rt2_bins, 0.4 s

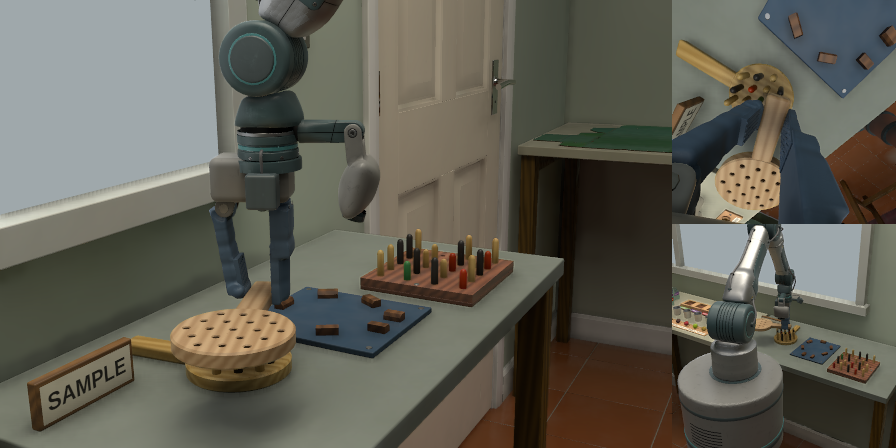R 623 88 914, 0 0 -100, -97 -26 0, 27. Base. Camera 235 839 1200, 37 -90 -25, -93 -38 -2

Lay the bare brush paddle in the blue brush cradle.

0 112 105 128 128 128 69 255 128 128 128
